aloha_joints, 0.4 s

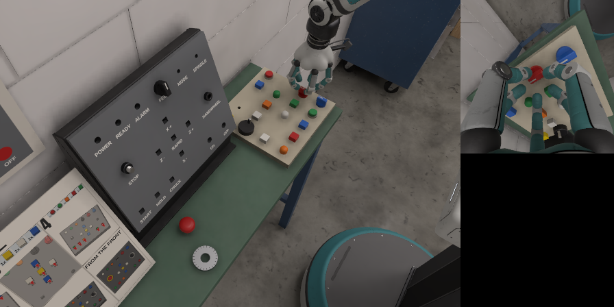R joints 13 42 101 0 37 -102, 586 -118 49, 0 0 -100, 1 100 0, 37, tips 0 -27 147, 26 -8 146, 16 22 146, -16 22 146, -26 -9 147. Torso joints 774. Base. Camera 341 665 831, 30 -47 -83, -82 -58 4
[0.223, 0.729, 1.766, 0.001, 0.649, -1.781, 0.24, 0.000, -0.027, 0.147, 0.026, -0.008, 0.146, 0.016, 0.022, 0.146, -0.016, 0.022, 0.146, -0.026, -0.009, 0.147, 0.774, 0.000, 0.000, 0.000]

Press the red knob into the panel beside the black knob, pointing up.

[0.223, 0.777, 1.756, 0.001, 0.610, -1.782, 0.24, 0.000, -0.027, 0.147, 0.026, -0.009, 0.146, 0.015, 0.021, 0.146, -0.016, 0.021, 0.146, -0.027, -0.009, 0.147, 0.774, 0.000, 0.000, 0.000]
